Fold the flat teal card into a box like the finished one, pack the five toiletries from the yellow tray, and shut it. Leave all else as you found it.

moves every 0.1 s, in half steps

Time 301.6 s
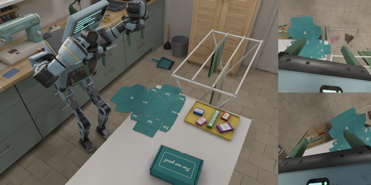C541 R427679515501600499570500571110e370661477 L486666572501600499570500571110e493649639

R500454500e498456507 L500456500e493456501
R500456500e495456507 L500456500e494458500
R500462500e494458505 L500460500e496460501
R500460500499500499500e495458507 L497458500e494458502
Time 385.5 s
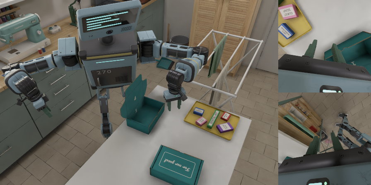C541 R365713458524597504453508588038e303679513 L542722470504600496402503482046e582674535

R500504500500500500500 L635522498504560502500
L638516496503562500500
L641516496503564500500
L639518497504562502500
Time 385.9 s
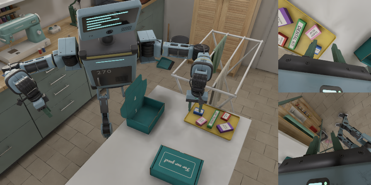C541 R365713458524597504453508588038e303680513 L572726469502600499404502527046e585676545

L621522497501550501500
L599530497500538500500
L574542496500526500500
L551550497500516500500
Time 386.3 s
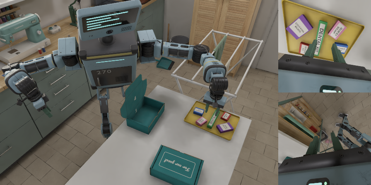C541 R365713458524597504453508588038e303680513 L595732469500600500416500554046e585678545

L524536497500508500500e499502493
L507512499
hold
hold
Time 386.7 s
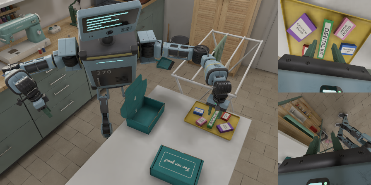C541 R365713458524597504453508588038e303680513 L598737469500600500418500557046e585678544

hold
hold
hold
L500498497
hold
